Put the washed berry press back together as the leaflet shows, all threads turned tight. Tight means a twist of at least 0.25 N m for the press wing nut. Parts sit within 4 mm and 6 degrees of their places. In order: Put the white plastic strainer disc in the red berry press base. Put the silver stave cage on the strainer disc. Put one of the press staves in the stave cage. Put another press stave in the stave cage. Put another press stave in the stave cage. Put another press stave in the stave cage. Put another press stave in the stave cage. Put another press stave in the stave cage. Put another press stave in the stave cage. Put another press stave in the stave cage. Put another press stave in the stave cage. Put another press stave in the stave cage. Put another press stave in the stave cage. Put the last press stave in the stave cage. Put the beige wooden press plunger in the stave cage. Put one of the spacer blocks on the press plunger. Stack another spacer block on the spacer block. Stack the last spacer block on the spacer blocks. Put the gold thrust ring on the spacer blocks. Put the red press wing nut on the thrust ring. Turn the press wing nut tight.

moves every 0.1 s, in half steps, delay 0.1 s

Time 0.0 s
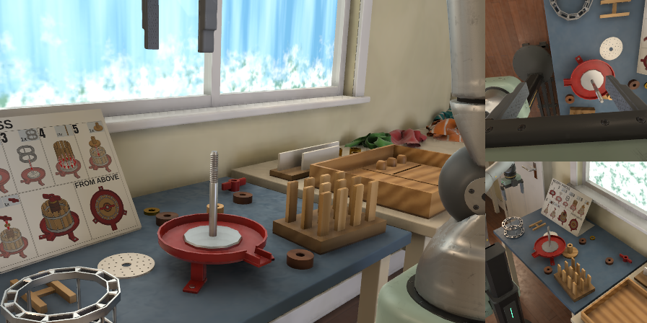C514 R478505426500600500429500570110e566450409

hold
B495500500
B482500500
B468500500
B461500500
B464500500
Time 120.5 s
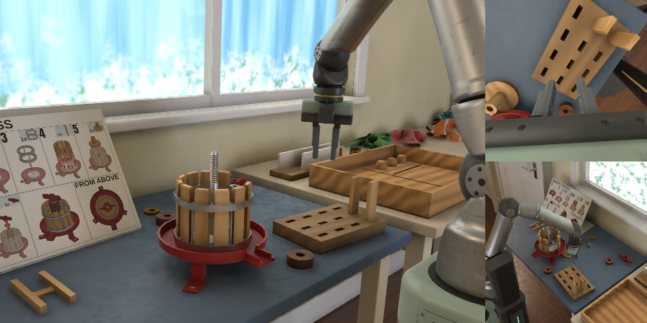C514 R552565526500600500595500468029e574458453

R579536544500560500500
R565532535500550500500
R546522525500536500500
R527514514502522499500
hold
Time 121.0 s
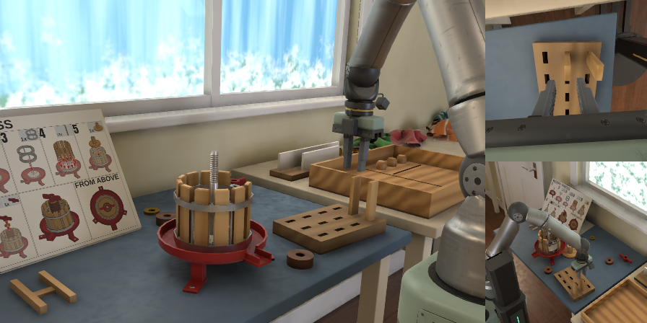C514 R570573537499600499567500426029e575463463

hold
hold
hold
hold
R500518500
R499536498
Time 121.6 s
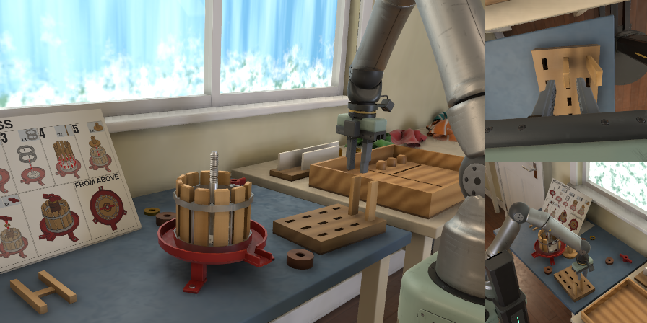C514 R572574537500600500564500423029e575463463

R499538498
R500530500500500500471
R500516500
hold
R499502498
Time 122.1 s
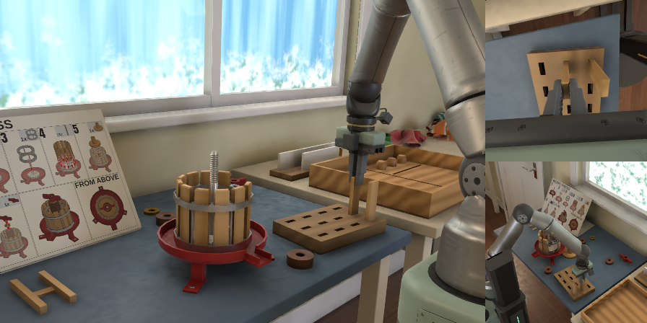C514 R572582537500600500564500423009e573466467

R500498500
R500482500
R500464500
R500458500
R497460497497496500500
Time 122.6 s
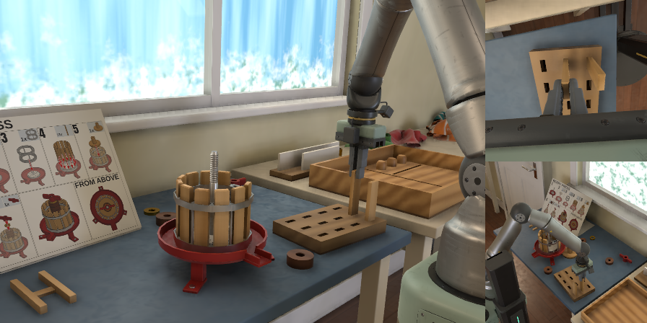C514 R572577537500600500564500423009e574464465

R486452489499484498500
R468446477500476500500
R445448457500470500500
R429454445500466500500
R418456435500466500500
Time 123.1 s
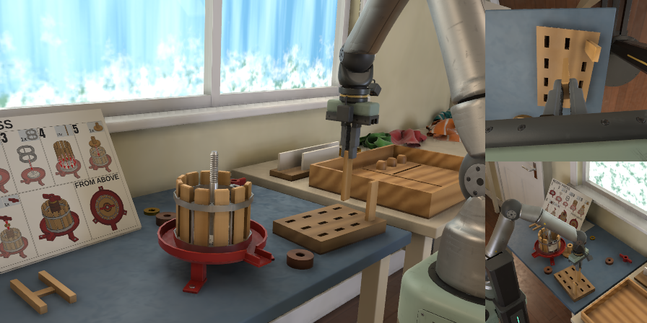C514 R563563530500600500578500438009e575459455

R417456433498464501500
R417454433498464501500
R414454433498464501500
R414454433500464500500
R414454433500464500500
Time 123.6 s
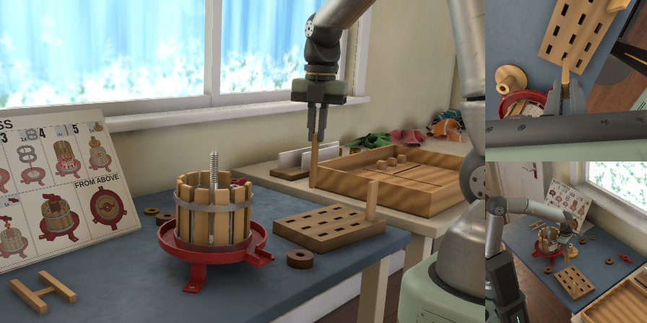C514 R540551511500600500595500468009e577453440

R414454433500464500500
R416454435497464500500
R417454433498464501500
R418458435500464500500
R426468441500466500500e493500498
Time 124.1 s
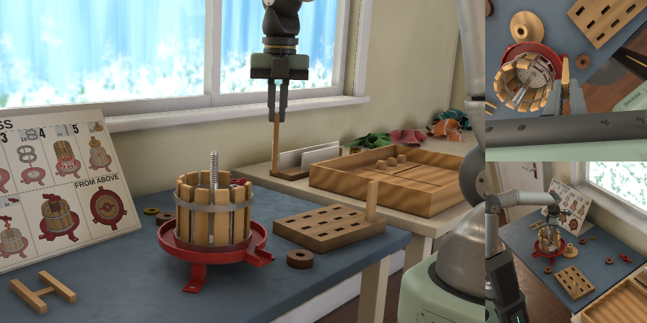C514 R516538492500600500600500503009e577451432

R438482453498470501500
R463504471498476501500
R480524485500482500500
R495522497500490500500
hold
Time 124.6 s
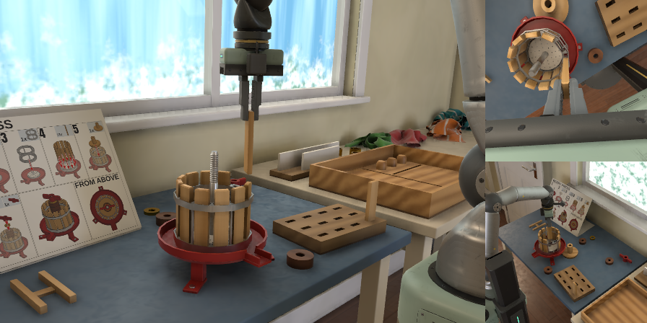C514 R505537482501600500596499526009e575452432

hold
hold
R500500500
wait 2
R500520500
R499540498
R499550498501500502500
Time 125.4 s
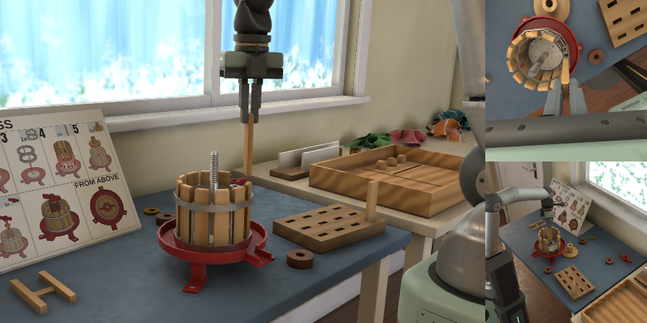C514 R505539482500600500596500527009e574452432

R502552499
R502566499
R498580501
R498582501
R500570500
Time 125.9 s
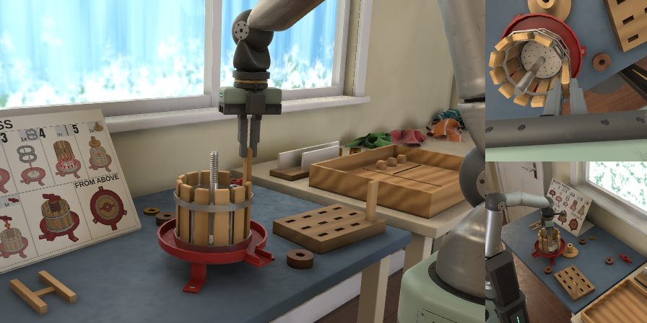C514 R505557482500600500596500527009e569454436

R499554498
R499536498
R500518500
hold
hold
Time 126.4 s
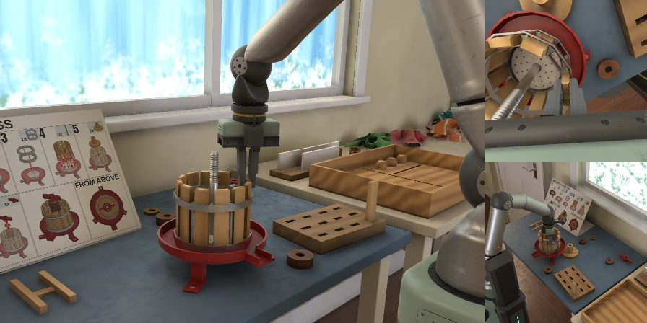C514 R505570482500600500596500527009e563457440

R500502500500500500517
hold
hold
hold
R500490500
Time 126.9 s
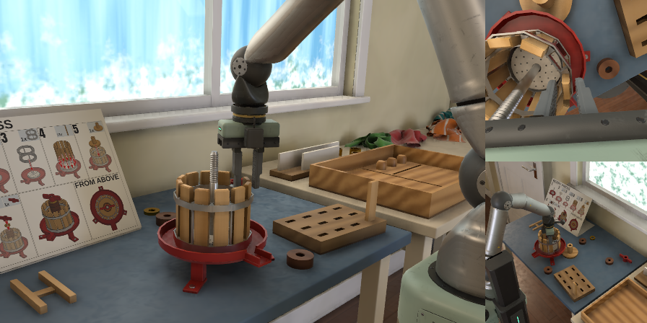C514 R505570482500600500596500527026e563457440

R500474500
R503464500500504500500
R505460503500512500500
R523466515500520500503
R550480529500528500500
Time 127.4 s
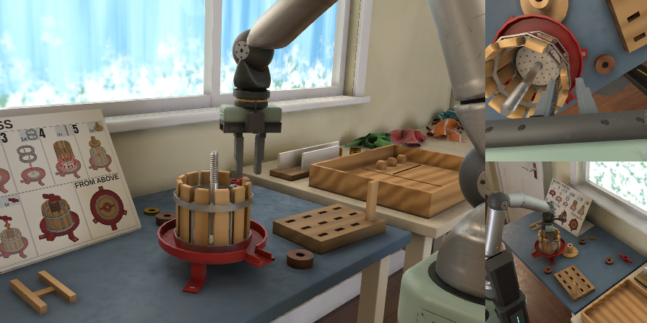C514 R506562483499600500598500521026e566455437

R575494545500534500500
R593504553499536498500
R601510557499538498500
R603512560500540500500e527498514
R603512560500540500500e525500518
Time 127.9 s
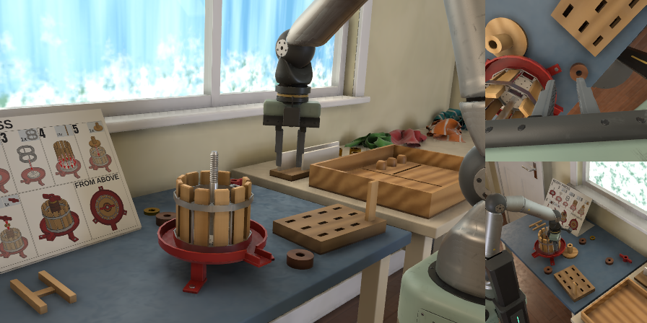C514 R529562497500600500599500487029e574453437

R603512560500540500500
R602512559500540500500
R603512560500538500500
R602510561500538497500
R602510561500540497500
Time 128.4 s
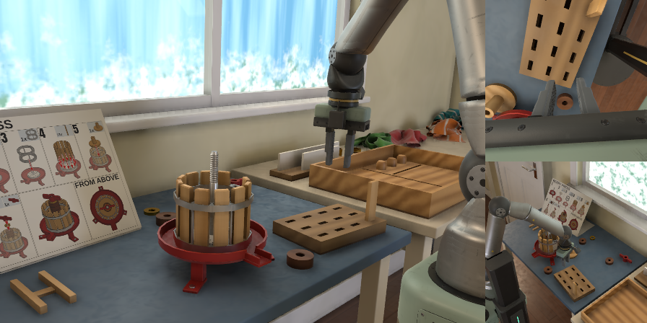C514 R558565514499600500587500451029e579454443

R594516555500538500500
R583520548500536500500
R560526536502530499500e506514539
R532536517502522499500
R512530505500514500500
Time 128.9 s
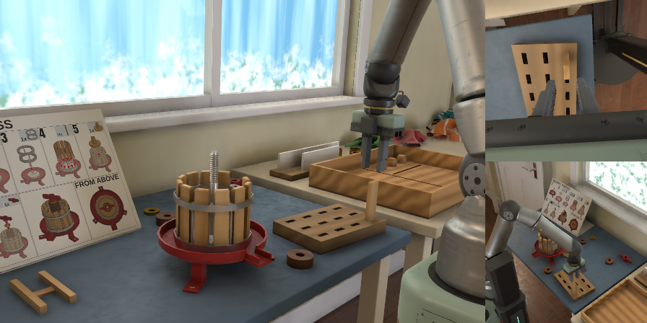C514 R579571527500600500566500425029e579457454

hold
R500502500
hold
hold
hold
R498518501502498499500
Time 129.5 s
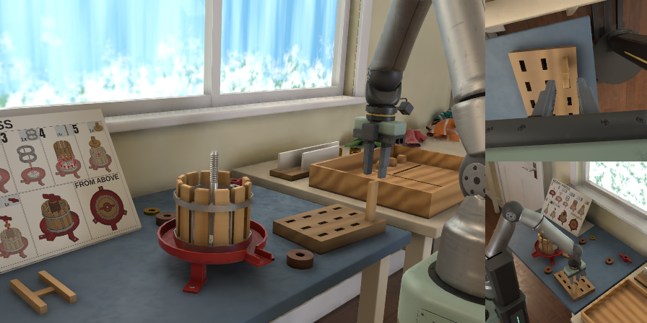C514 R580574527500600499563500422029e579459457

R497536500
R497538500
R500530500500500500471
R500516500
hold
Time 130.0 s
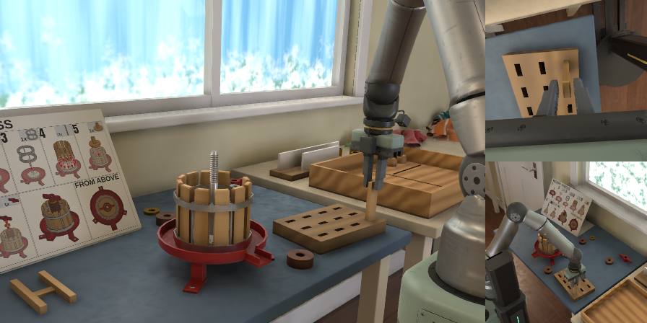C514 R579582527500600500564500423009e577461461

hold
R500498500
R500482500
R500462500
R500458500500496500500
R497462500500492500500
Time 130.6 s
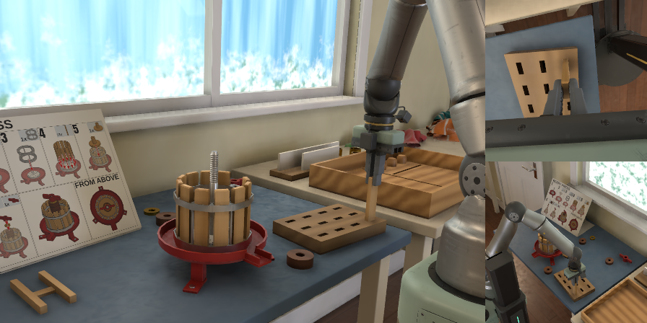C514 R579578527500600500563500423009e578460459

R484456493500480500500
R466446484500466500500
R438448471499458498500
R414454462499452498500
R404456455500448500500
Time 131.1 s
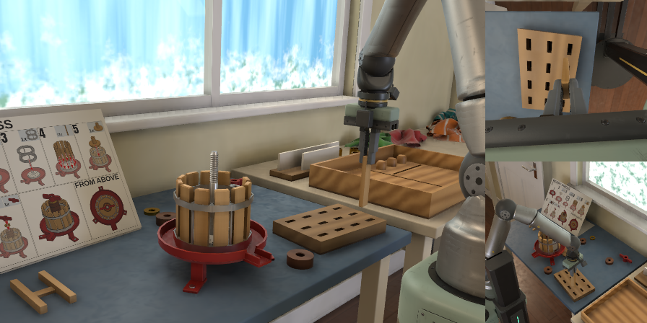C514 R571565524500600500580500440009e580455449

R401454454500446500500
R400454453500446500500
R400456453498446501500
R401454454498448501500
R399456456500448500500
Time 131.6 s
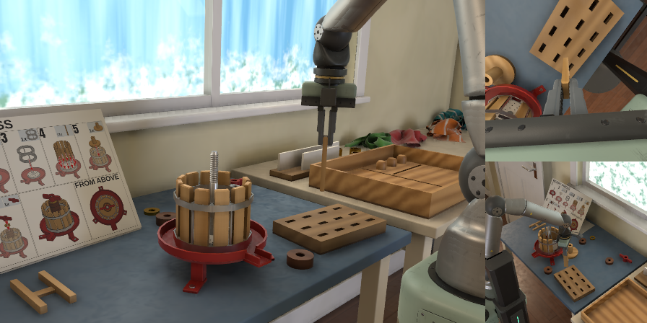C514 R544552510500600501599500488009e579452438

R398456454500446500500
R400454453498446501500
R401454454498446501500e484504503
R404458455500448500500e481506508
R413470460500452500500
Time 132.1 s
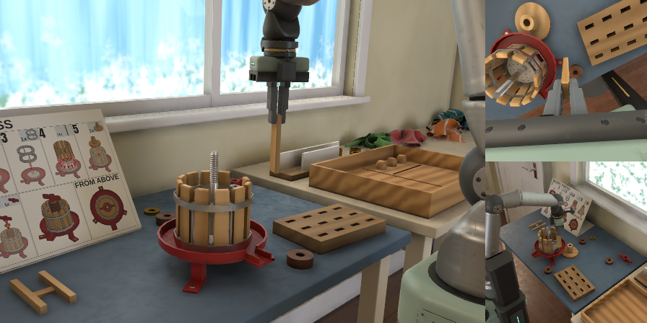C514 R516539497500600500592500539009e576452435

R427484467500456500500
R455506480498464501500
R481524492498474501500
R496520498500486500500
hold
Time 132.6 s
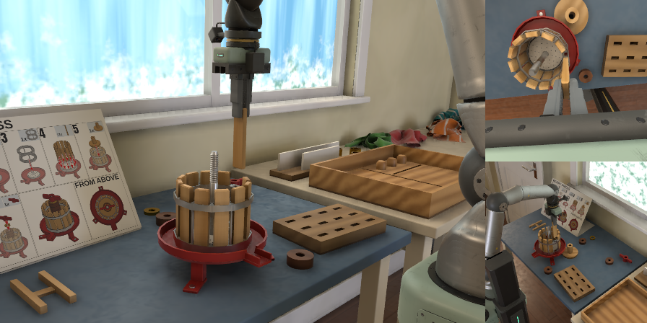C514 R500537489500600500571500571009e570454437

hold
hold
hold
R500520500
R500540500498502501500
R500548500
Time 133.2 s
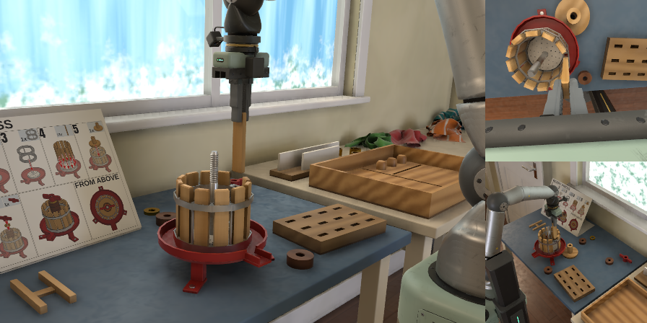C514 R500540489501600500570499572009e569454438

R500550500
R500566500501500502500
R500582500
R500580500
R500570500
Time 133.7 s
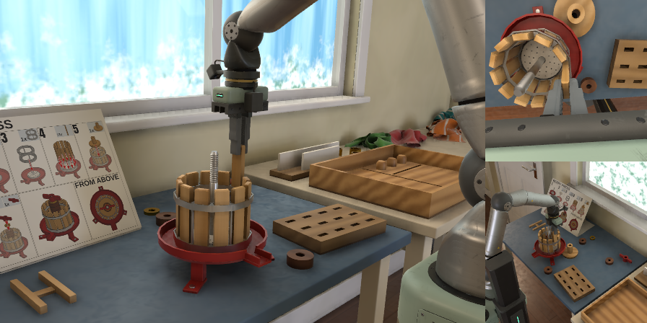C514 R500557489500600500570500571009e565457441

R500552500
R500534500
R500518500
hold
hold
